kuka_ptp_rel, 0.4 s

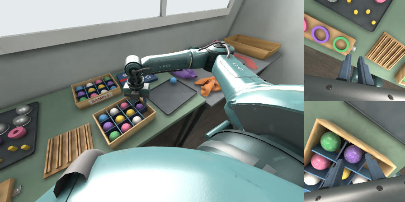R joints 86 41 -92 110 -94 87 -77, 421 -148 61, 0 -1 -100, -56 -83 1, 48. L joints 125 78 -105 112 -76 105 -126, 370 379 224, 0 0 -100, 33 -94 0, 15. Torso joints 410. Base. Head -29 48. Camera 98 -39 456, 58 -33 -74, -49 -87 0

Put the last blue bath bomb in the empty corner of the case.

R: PTP_REL {A1 2.40, A2 3.21, A3 2.20, A4 -0.62, A5 3.01, A6 2.69, A7 -3.94}
R: GRIP(51.6)
L: PTP_REL {A1 0.02, A2 -0.13, A3 0.01, A4 0.04, A5 0.05, A6 0.01, A7 0.15}
